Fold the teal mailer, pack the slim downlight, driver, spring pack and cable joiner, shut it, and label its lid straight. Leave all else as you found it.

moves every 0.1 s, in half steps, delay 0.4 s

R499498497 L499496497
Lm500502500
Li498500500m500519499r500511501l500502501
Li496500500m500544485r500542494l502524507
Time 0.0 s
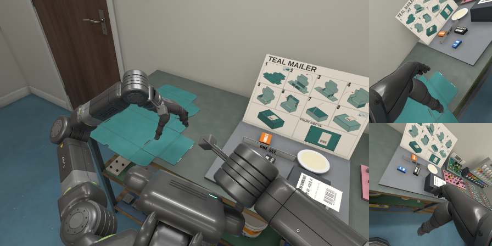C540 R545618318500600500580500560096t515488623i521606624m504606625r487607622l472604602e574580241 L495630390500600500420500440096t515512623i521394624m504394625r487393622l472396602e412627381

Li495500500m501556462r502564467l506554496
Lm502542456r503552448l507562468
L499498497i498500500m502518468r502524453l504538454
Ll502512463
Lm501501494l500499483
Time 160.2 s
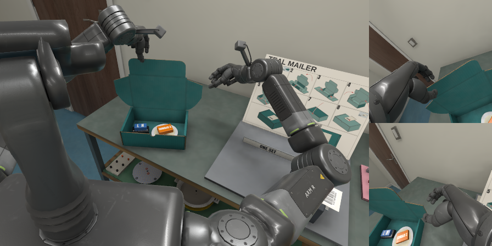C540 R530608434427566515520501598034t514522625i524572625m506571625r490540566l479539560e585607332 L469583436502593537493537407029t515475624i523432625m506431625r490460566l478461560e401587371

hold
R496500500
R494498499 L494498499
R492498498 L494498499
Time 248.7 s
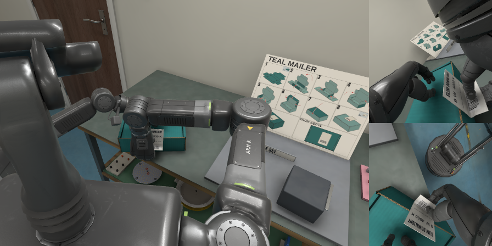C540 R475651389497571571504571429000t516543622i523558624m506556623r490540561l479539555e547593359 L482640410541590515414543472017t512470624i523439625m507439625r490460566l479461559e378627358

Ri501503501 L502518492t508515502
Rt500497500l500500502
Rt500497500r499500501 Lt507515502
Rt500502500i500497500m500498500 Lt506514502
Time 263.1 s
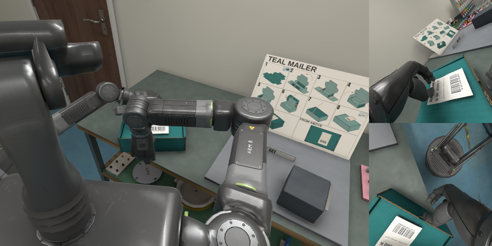C540 R476650387497571571504571429028t515525624i523568626m506569625r490541566l479539560e547593359 L482640422541590514414544473014t507467623i523439625m507439625r490460566l479461559e384626361

Rt500498501 L503516448
Rt500497501 L502520450t520517504e482506487
Rt500497501 L503522455t518515503e482506487
L503520464t516514502
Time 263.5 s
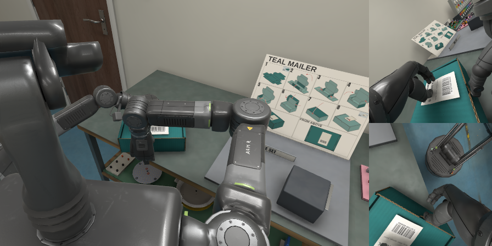C540 R475651388497571571504571429026t515527624i523568626m506569625r490541566l479539560e547594360 L482640416541590515414544473014t501468622i523439625m507439625r490460566l479461559e380627359

Rt500496501 L502520478
L503518488t509514501
Rt500496501 Lt506514501
Rt500495501 Lt504513501
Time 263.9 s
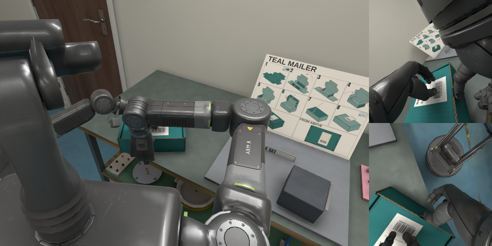C540 R475650388497571571504571429026t515527624i523568626m506569625r490541566l479539560e547594359 L482640407541590515414543473016t516470625i523439625m507439625r490460566l479461559e377627357

L502516497
L502516508t501512502
Rt500494500 L502514524t499512502
L501514538t495510502
L499516548t491509502
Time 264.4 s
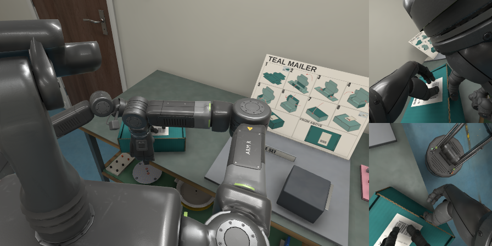C540 R475651387497571571504571429026t515527624i523568626m506569625r490541566l479539560e547594359 L482640405541590514414543472016t522469625i523439625m507439625r490460566l479461559e376627357

L498516555t489508502
L496516554t487508501
L496514549t486509501
L496514546
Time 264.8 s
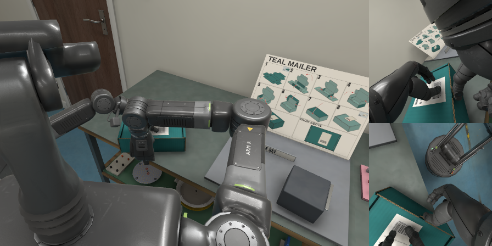C540 R475650387497571571504571430028t515525624i523568626m506569625r490541566l479539560e547594359 L482640409541590513414543472018t528471625i523439625m507439625r490460566l479461559e378627358

Rt500497501 L497514540t487510501
L497516533t487510501
L497516528t487510501
L497514524t488511502
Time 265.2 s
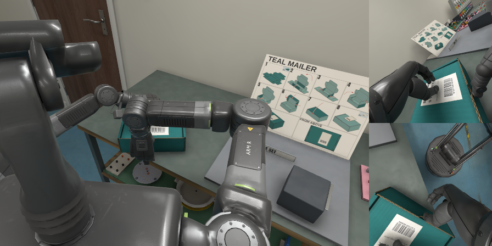C540 R475651387497571571504571429029t515525624i523568626m506569625r490541566l479539560e547594359 L482640419541590512414543472014t522467624i523439625m507439625r490460566l479461559e383626361

L496514519
Lt491513502
Rt500499500 Lt492513502
R500500500 L497512501t493514502
